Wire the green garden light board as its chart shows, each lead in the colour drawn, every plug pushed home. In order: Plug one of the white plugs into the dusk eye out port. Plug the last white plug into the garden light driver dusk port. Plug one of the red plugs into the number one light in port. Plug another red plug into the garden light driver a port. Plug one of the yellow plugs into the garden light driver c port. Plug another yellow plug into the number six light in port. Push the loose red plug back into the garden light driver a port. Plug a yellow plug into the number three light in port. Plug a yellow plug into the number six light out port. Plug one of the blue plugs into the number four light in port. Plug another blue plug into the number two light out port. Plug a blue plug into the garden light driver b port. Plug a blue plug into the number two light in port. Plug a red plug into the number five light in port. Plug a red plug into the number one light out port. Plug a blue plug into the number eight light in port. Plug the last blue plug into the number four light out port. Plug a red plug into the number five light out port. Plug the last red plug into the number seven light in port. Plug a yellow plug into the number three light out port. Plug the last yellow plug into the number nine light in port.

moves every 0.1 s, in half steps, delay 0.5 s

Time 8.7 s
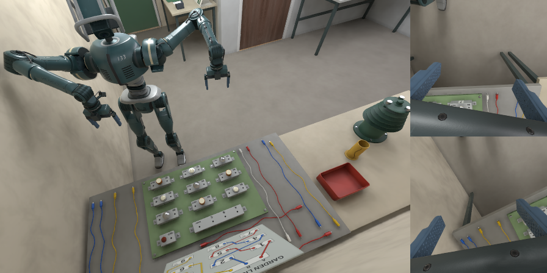C553 R360673403500600500600500505110e294592428 L505674467500600500600500506110e481608538

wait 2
R507500503502504496500
R514500508505508492500
R525498513507514489500
R535496518511520484500e503502498
R547494523516526481500e503502498
R556490526520532476500e504506495
R566484527525538473500e500510493
R573476528531546469500e500512493
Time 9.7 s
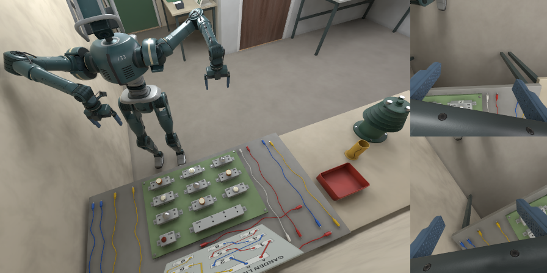C553 R361673404502600501600498502110e293592428 L505674467500600500600500506110e481608538

R581468528537552468500e500514493
R586458525543556467500e500514493
R591448519549562465500e499516491
R593436511556566465500e500518488
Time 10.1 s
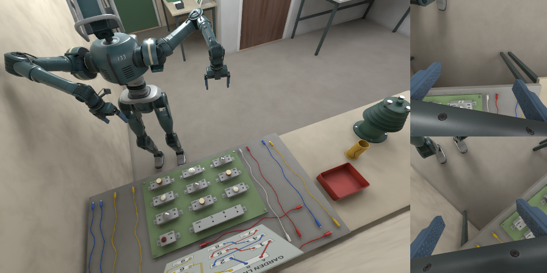C553 R372671409520597511596483480110e294593427 L505674467500600500600500506110e481608538

R592426500563570466500e500518488
R588416486573574467500e498520489
R580412470582576466500e498522489
R570410454589576466500e498524489
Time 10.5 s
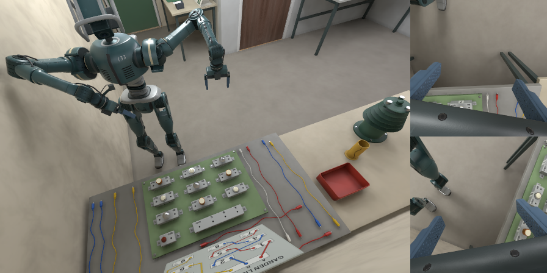C553 R389664414548584524575474439110e295596426 L505674467500600500600500506110e481608538

R558412438598576468500e500524488
R544418423605574468500e500526488
R529430409610574470500
R515446399618572470500
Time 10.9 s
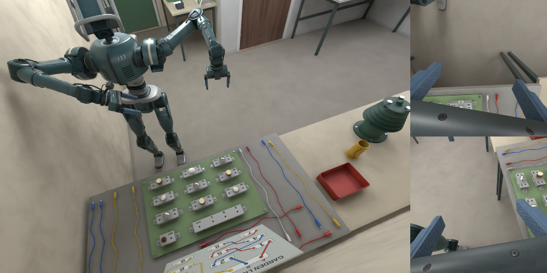C553 R408648413579556524529500404110e295599424 L505674467500600500600500506110e481607538

R502466396622570469500
R487490395627570469500
R477512401629568470500
R470536413629566470500
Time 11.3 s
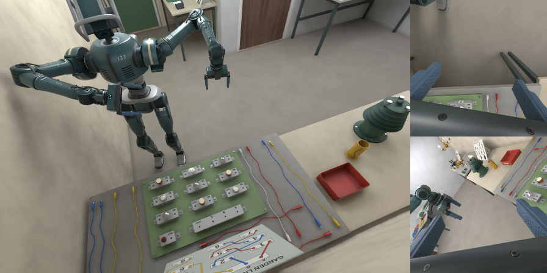C553 R419630400597524504487565425110e296603422 L505674467500600500600500506110e481607538

R464554430629566472500
R462572450628564475500
R461580475627564478500
R462588500626562483500e507522493
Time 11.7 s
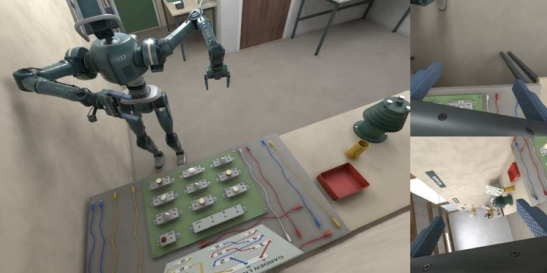C553 R419625378594515470489598513110e296608420 L505674467500600500600500506110e481608538

R464586522622560488500e505514497
R469580545617556491500e507514496
R473570563613552496500e507514496
R475556577608548504500
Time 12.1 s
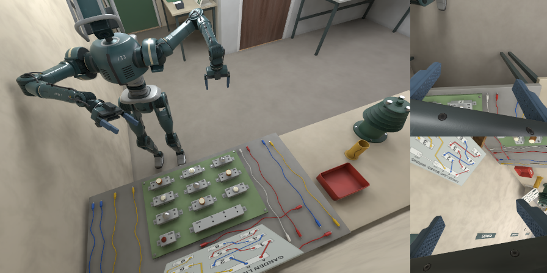C553 R411637365579537451530546583110e297613418 L505674467500600500600500506110e481608538

R474544584602544510500
R473532585597542516500
R469518580590536520500e506510499
R466506578584532521500e506504499
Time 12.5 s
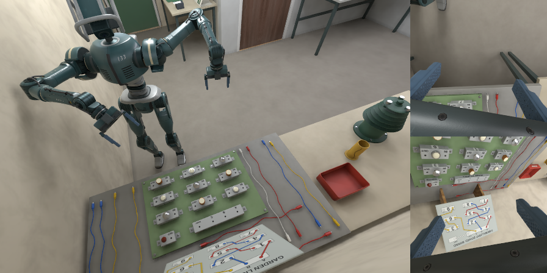C553 R404655371565568467566470568110e298617417 L505674467500600500600500506110e481608538

R463498570577526525500e504506500
R464488560568522526500e506506499
R467482553561516526500e509502499
R469478545552512524500
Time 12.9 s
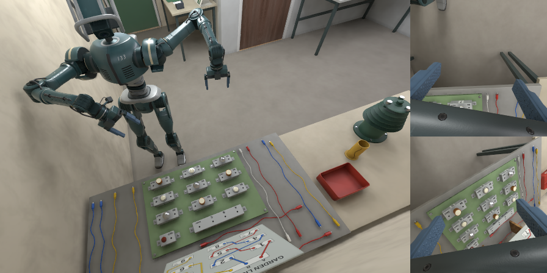C553 R399663388555584505583445510110e299621416 L505674467500600500600500506110e481607538

R473476536543508520500
R477476531537506517500
R480480524530504514500
R484484517523502511500
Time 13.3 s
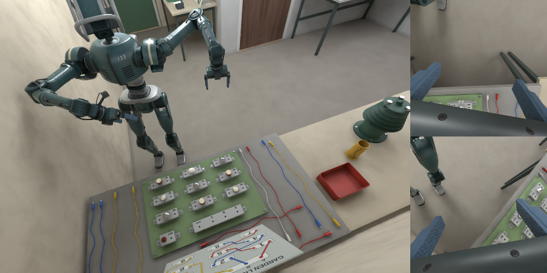C553 R391662402545580540589466468110e300622416 L505674467500600500600500506110e481607538

R488488512517502508500
R495494508
R497498502504500502500
hold
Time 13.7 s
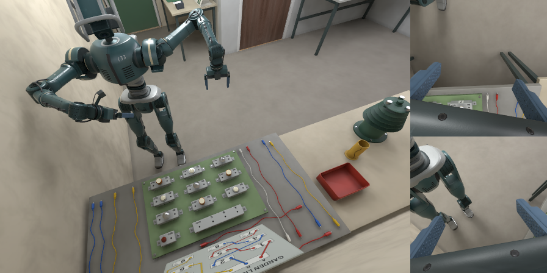C553 R386657410537570561590491456110e301622416 L505674467500600500600500506110e481608538

R500500500
hold
hold
L499502498
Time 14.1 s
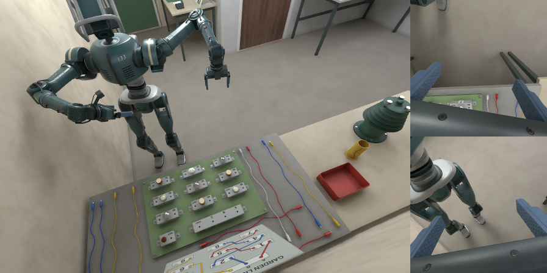C553 R384655412534566567589500455110e301623415 L505674467500600500600500506110e481608538

L496506490498502504500
L493510481495504508500
L489516467494508509500
L484520456491510512500e526532477
L480524444489512516500e530542472
L472526432485516518500e532546464
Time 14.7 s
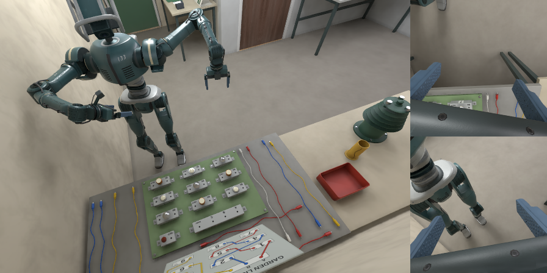C553 R384655412534565568589500455110e302623415 L505674467500600499600500506110e482608538

L465528420484520519500e534550453
L457526411483522522500e534548444
L447524403483524522500e532548433
L438518395481526523500e529552426
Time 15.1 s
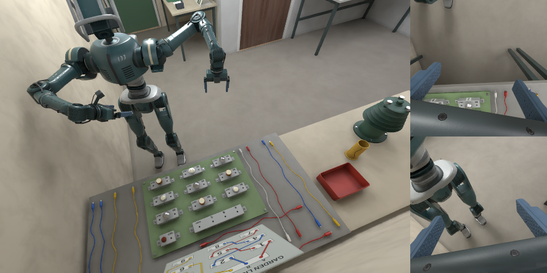C553 R384655412534565568589500455110e302623415 L503677460493600495600507501110e485612535

L428512387479528523500e526552416
L420504382479530523500e518544404
L412498380479532520500
L406492382480532517500
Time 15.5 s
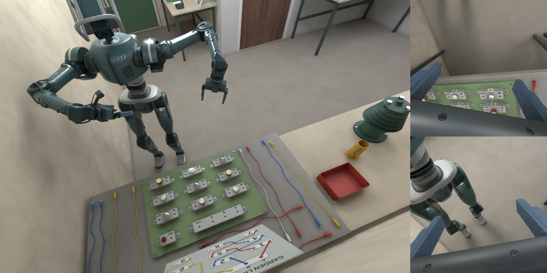C553 R384655412534565568589500455110e302623415 L496682444477596487597521486110e492622525

L400486383478534514500e495524388
L394478389477536512500e486514386
L391472396477536509500e478500392
L388466402477534505500e469494392
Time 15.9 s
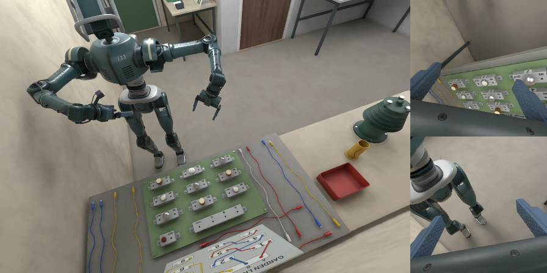C553 R384655412534565568589500455110e302623415 L484685425461590481589532467110e497632507

L386462410476532503500e462486397
L385460420478532502500e457482404
L389460430479530501500e450474411
L394458438480528498500e448472424
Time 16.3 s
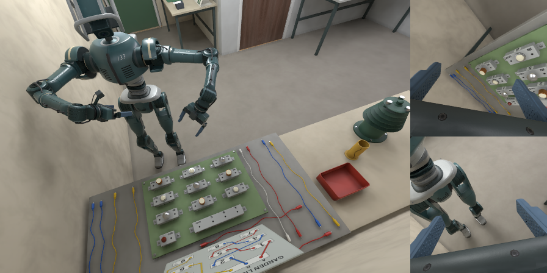C553 R384655412534565568589500455110e302623415 L463683400446581480573535442110e496637484

L403460449482526497500e447470434
Re500496500 L409462460483522496500e447470441
L418462466483520496500e453468454
L429468473483518496500e458470462
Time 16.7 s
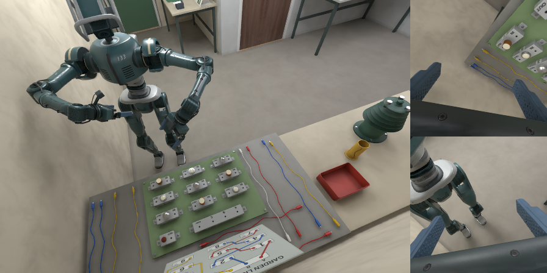C553 R384655412534565568589500455110e302623415 L437675378437576482552524418110e488635461

L441476480488514496500e463476471
L452478483491510496500e469482477
L465484489492508498500e478490483
L477490493494506499500e485490491
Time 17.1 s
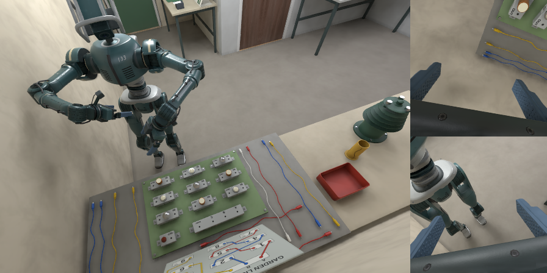C553 R384655412534565568589500455110e302623416 L415666367435575485536512407110e477629446

L489496497e492496495
hold
hold
hold
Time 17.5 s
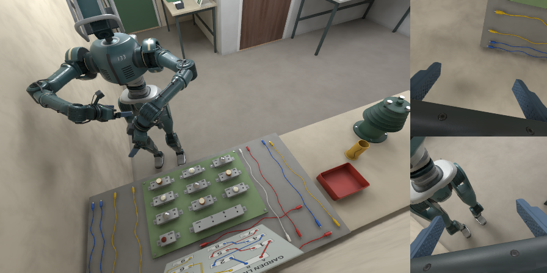C553 R384655412534565568589500455110e302623415 L403661363436575485526503404110e469623439

hold
R500508500e500508500 L500508500e501508502
R500522500e500522500 L500522500e501520502
R500536500e500536500 L500538500e501536502
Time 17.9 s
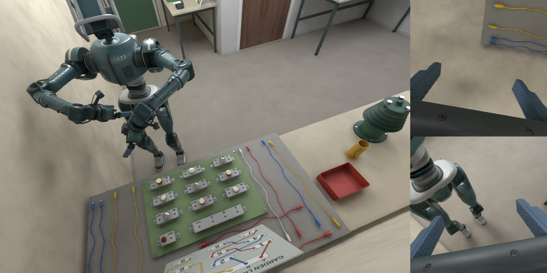C553 R384655412534565568589500455110e302623416 L399659361436576485523500403110e467622438

R500546500e500544500 L502548499e501546502
R500556500e499552498 L500556500e503552501
R500548500e499544498 L500548500e500544500
R500542500e500540500 L500542500e500540500
R500540500e500540500 L500538500e500540500
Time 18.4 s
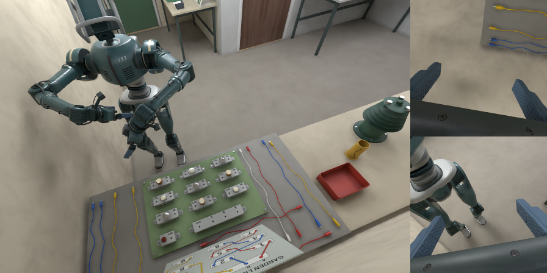C553 R384658412534565568589500455110e302625415 L399662361436576485523500403110e467624438

R500538500e500538500 L500538500e500538500
R500534500e500536500 L500534500e500536500
R500536500e500538500 L500536500e500536500
R500536500e500536500 L500536500e500536500
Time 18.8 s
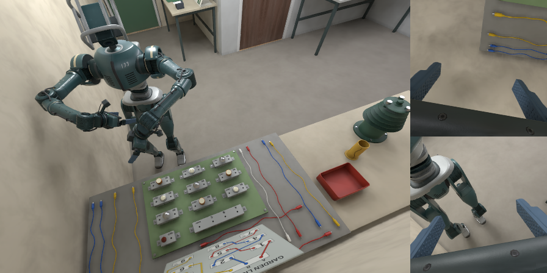C553 R384667412534565568589500455110e302634415 L399672361436576485523500403110e467634438

R500536500e500534500 L500536500e500534500
R500534500e500534500 L500534500e500534500
R500532500e500534500 L500532500e500534500
R500530500e500532500 L500530500e500532500
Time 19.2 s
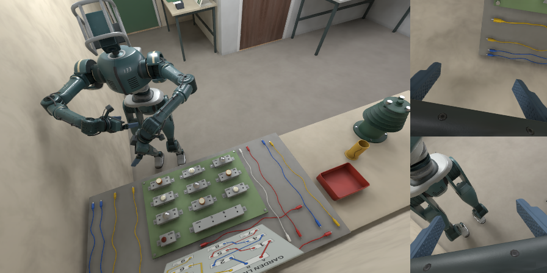C553 R384676412534565568589500455110e302642415 L399681361436576485523500403110e467642438

R500530500e500530500 L500530500e498530501
R500522500e501526502 L500520500e498528501
hold
hold
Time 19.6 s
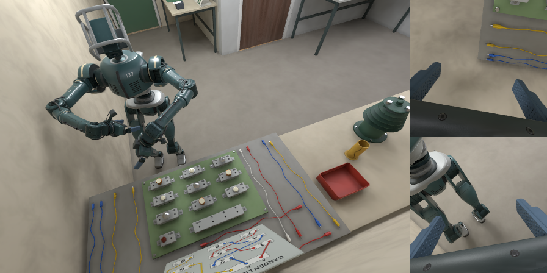C553 R384683412534565568589500455110e302650415 L399687361436576485523500403110e467649438

hold
R500502500
L500504500
B501501501
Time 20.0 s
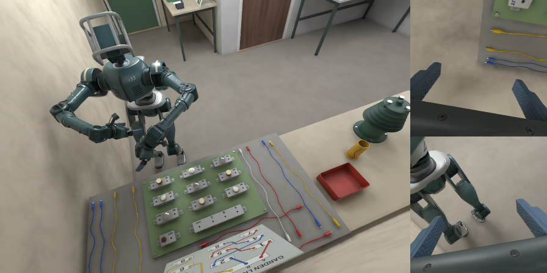C553 R384689412534565568589500455110e302656415 L399693361436576485523500403110e467656438

B506504507
B513508516
B522514527
B529520536
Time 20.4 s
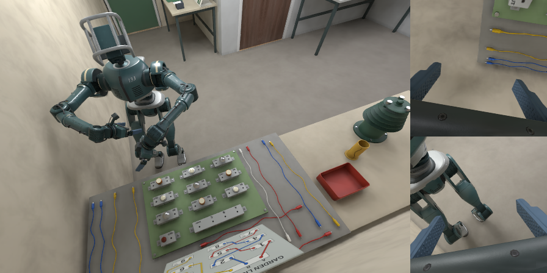C553 R384689412534565568589500455110e302656416 L399693361436576485523500403110e467656438

B536525545
B542529552
B548533559
B552537564
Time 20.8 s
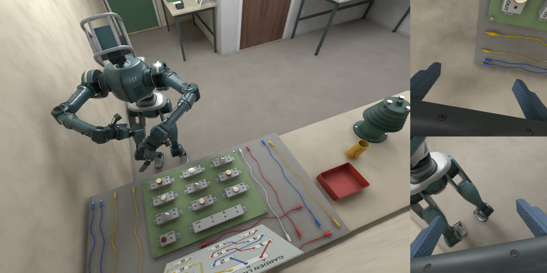C553 R389688410532565568591500458110e305656412 L406693359437576483526500403110e470656438

B554540569
B556542572
B558543574
B558542574
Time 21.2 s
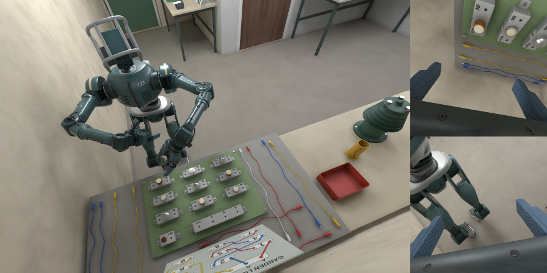C553 R414688399522565572595500470110e328656392 L438693352440576475539500408110e489656438

B557542573
B555540571
B553538567
B549535561
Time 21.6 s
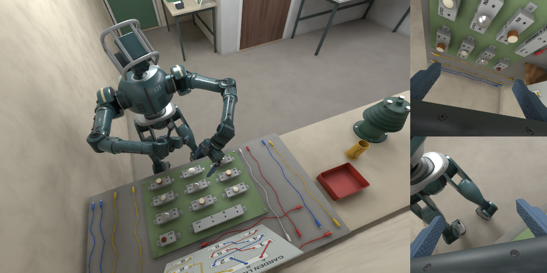C553 R454689391507565575600500490110e370656367 L487693349446576463557500417110e518656443

B545532555
B538527548
B532522541
B525517532
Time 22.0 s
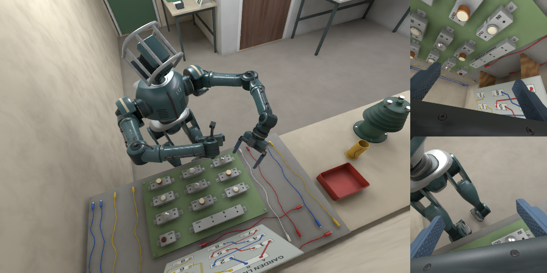C553 R496689390491565575599500511110e420656350 L537693357455575452573500431110e548656456

B518511522
B509506511
hold
hold
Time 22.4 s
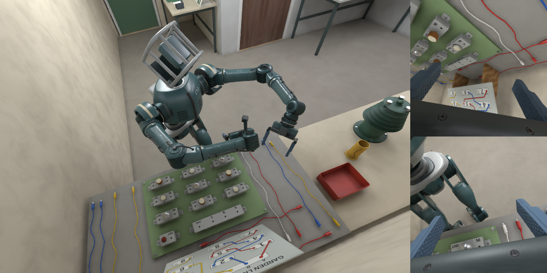C553 R527689396479565573596501527110e460656344 L572693369463575446582500443110e569656469

hold
hold
hold
hold
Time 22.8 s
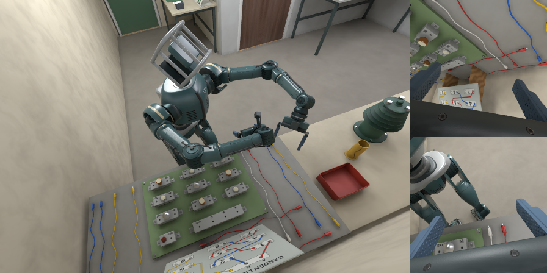C553 R537689399475565572595501532110e477656343 L584693374466575444585500448110e577656476

hold
R499534498500500500460e499532494 L500540500500500500460
R498572497500500500460e499552491 L500578500500500500460
R498602497500502500460e495564489 L500598500501500502460
